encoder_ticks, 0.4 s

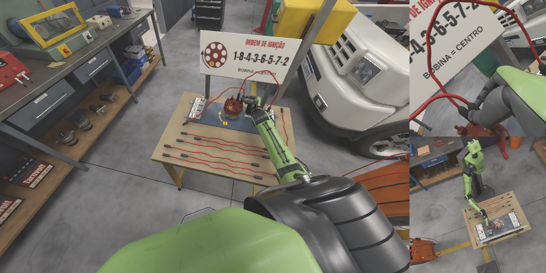R joints 12 33 78 -23 115, 649 -439 159, 89 32 -32, 32 -94 -5, 2, tips 18 35 124, 16 59 125, 7 45 63, -10 43 55. Torso joints 775. Base. Head -18 56. Camera 116 -22 698, 53 -17 -83, -31 -95 0
2185,2428,2940,1789,3355,2,18,35,124,16,59,125,7,45,63,-10,43,55,775,0,0,2048,1842,2685

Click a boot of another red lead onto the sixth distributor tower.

2188,2425,2938,1781,3351,0,18,34,124,16,60,125,7,45,63,-10,43,56,775,0,0,2048,1843,2685
